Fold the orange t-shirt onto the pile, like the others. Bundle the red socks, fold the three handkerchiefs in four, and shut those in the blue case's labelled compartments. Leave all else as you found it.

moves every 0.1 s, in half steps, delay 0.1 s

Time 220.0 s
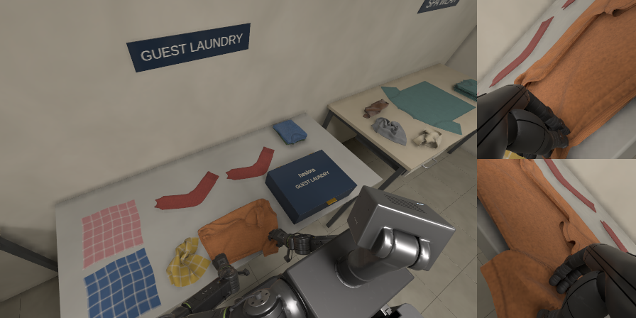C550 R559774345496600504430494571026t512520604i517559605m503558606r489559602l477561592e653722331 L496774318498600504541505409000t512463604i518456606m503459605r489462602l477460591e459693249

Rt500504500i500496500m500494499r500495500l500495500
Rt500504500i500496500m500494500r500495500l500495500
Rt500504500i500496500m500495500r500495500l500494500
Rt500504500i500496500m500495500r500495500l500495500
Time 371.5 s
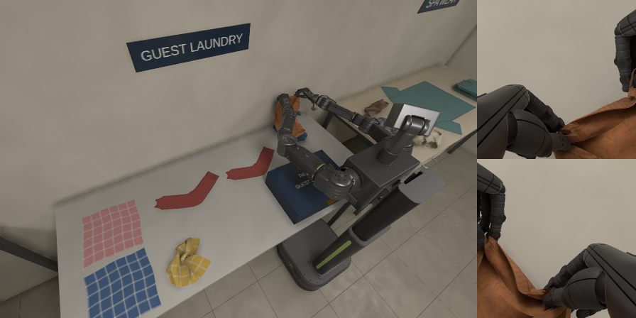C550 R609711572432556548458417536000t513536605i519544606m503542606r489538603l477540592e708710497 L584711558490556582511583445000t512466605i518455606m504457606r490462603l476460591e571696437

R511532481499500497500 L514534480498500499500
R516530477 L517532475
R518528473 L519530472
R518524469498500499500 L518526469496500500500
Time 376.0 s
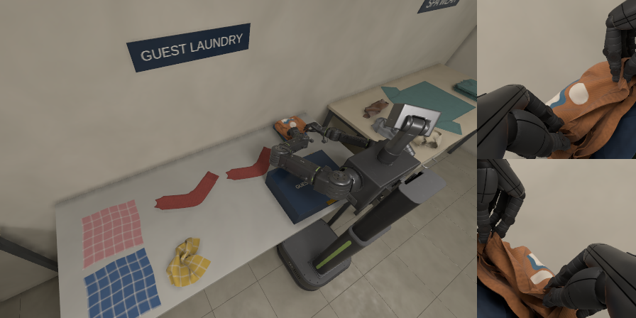C550 R631756536443572539445431547000t513537605i519545606m503542606r489538603l477540592e736733475 L606755522497588548517547414000t512465605i518455606m504457606r490462603l476460591e562704427

R488448516496500495500 L489450515506500501500
R487440518495500493500 L487442518508500502500e495472504
R487434522494500494500 L484434520511500502500e494466503
R485430526496500495500 L482432522512500503500e495468504
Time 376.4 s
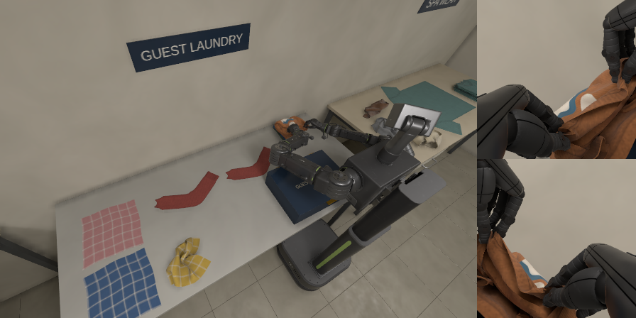C550 R629749539444574538444433548000t513537605i519545606m503542606r489538603l477540592e735726482 L604748525497586550517550415000t512465605i518455606m504457606r490462603l476460591e561701428

R483430529 L480430526512500503500e499472506
R480430530 L481432528512500503500e498474503
R480430530502500501500 L479432532514500504500e501478505
R482430531503500502500 L480434530514500504500e501476505
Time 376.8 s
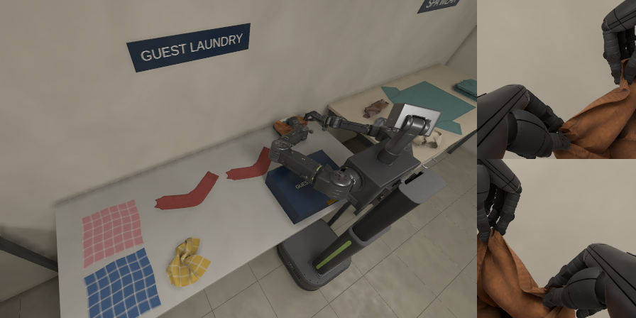C550 R626736545446576536442435550000t513537605i519545606m503542606r489538603l477540592e732713490 L601735531496582557516557419000t512465605i518455606m504457606r490462603l476460591e560695429

R483430529 L481432528514500504500
R482428527503500502500 L483430525512500503500
R486426520502500501500 L487426518511500502500
R490424513500500500500e488444521 L490426513e502460504
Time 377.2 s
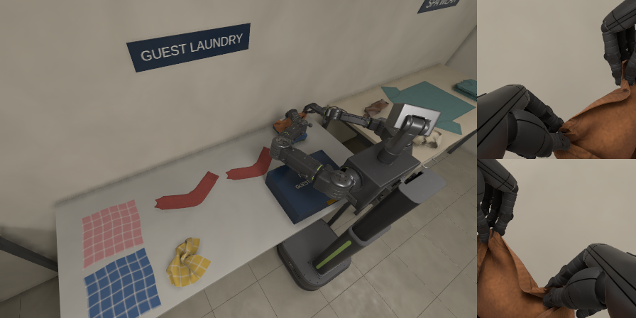C550 R623725550445575537443434549000t513537605i519545606m503542606r489538603l477540592e730708493 L598725536494578563515563423000t512465605i518455606m504457606r490462603l476460591e561691429

R494422506e492440518 L494422506
R496420502498500499500 L496420502
R497418501499500497500 L498420499
R498420499499500497500 L498420499
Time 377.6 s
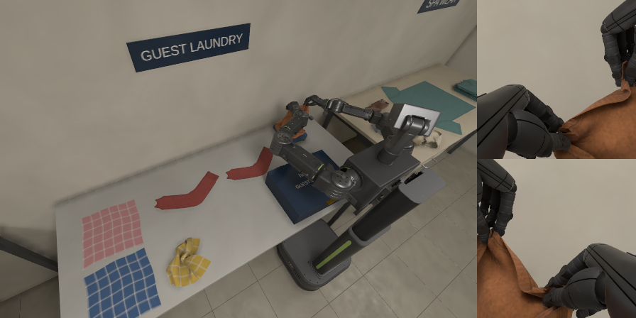C550 R622712552445575537443434549000t513537605i519545606m503542607r489538603l477540592e729698496 L597711538494576565515565425000t512465605i518455606m504457606r490462603l476460591e560683429

R499420497499500497500 L498422496
R500422493498500496500 L499422495e504450498
R501422487 L501422487498500499500e501446491
R502422480498500496500 L502422480497500498500e502444489
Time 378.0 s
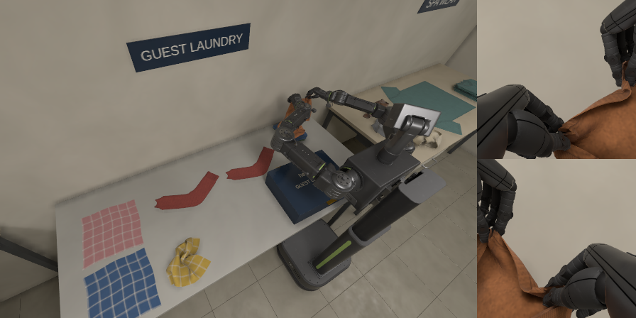C550 R622696552447576536442436550000t513537605i519545606m503542607r489538603l477540592e728687498 L596696538494576564515565425000t512465605i518455606m504457606r490462603l476460591e560673428

R503424474498500496500 L503424474496500500500e499448486
R504424470498500496500 L504424470496500500500e498450483
R505424468498500496500 L505424468496500500500e499450481
R505426468496500495500 L505426468494500499500
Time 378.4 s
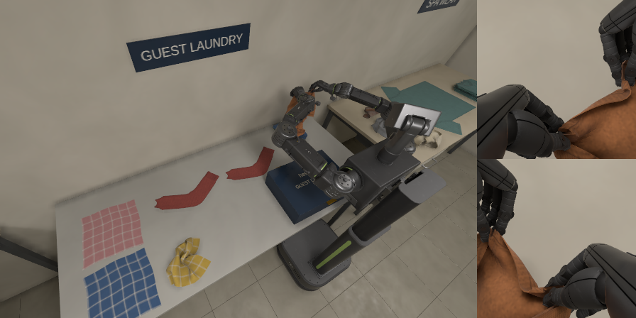C550 R622683549448578535440438551000t513537605i519545606m503543607r489538603l477540592e729680498 L597683534494578562515562423000t512465605i518455606m504457606r490462603l476460591e560663425

R505428468 L506428469
R504432470496500495500 L505432471496500500500
R503440474 L503440474496500500500
R503450479e495468497 L503448479
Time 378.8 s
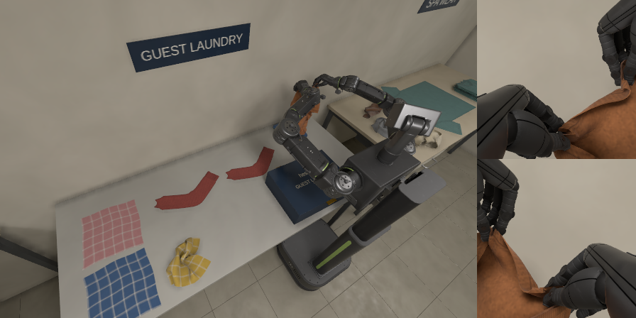C550 R623673544450580533439440552000t513537605i519545606m503543607r489538603l477540592e728675497 L598672530495580560516560422000t512465605i518455606m504457606r490462603l476460591e560658423

R502466485e497480498 L502468485498500499500
hold
hold
L499498497
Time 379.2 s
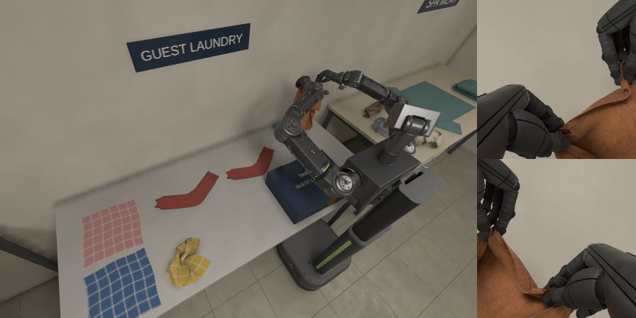C550 R624666541451581533439441553000t513537605i519545606m503543607r489538603l477540592e728671497 L599666527495581559516559421000t512465605i518455606m504457606r490462603l476460591e560654421

hold
hold
R500496496 L500496496
R500486496e497488501 L500486496e502484501
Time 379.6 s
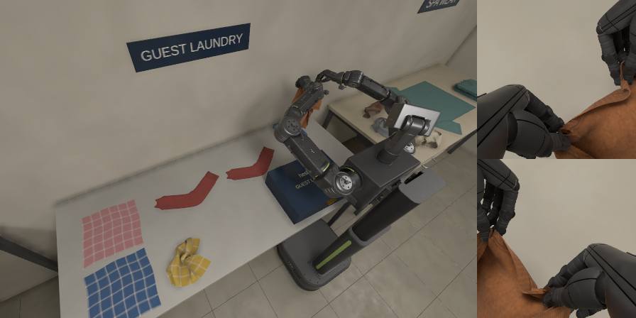C550 R624666542451581533439441553000t513537605i519545606m503543607r489538603l477540592e728671497 L599666527495581559516559421000t512465605i518455606m504457606r490462603l476460591e560654421

R500470496e497470501 L500470496e502466501
R500450496e497454501 L500452496e502450501
R500438496e495444501 L499438495e503444502
R500434496e493442500 L498434496e503444502
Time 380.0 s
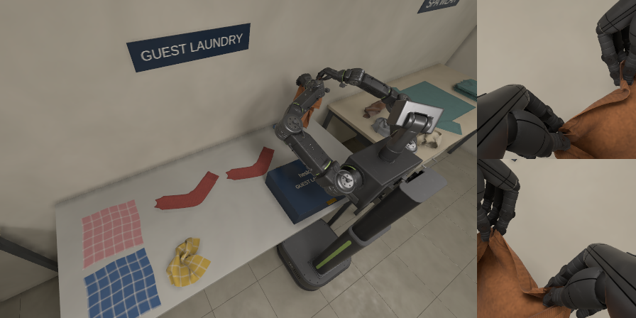C550 R624662542451580533439441553000t513537605i519545606m503543607r489538603l477540592e728667497 L599661527495581559516559421000t512465605i518455606m504457606r490462603l476460591e561649421

R499440497e495446501 L499440497e503448502
R499446497e495450501 L499446497e502452504
R499450497e496452502 L499450497e501454503
R500450496e496452502 L499450497e501452503
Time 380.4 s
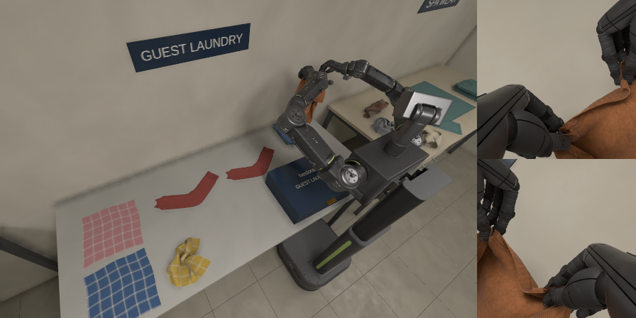C550 R624651542451580533439441552000t513537605i519545606m503543607r489538603l477540592e728657497 L599651527495581559516559421000t512465605i518455606m504457606r490462603l476460591e561639421

R500454496e497452501 L500454496e499454502
R500464496e499458502 L499464495e498460503
L499480495
hold
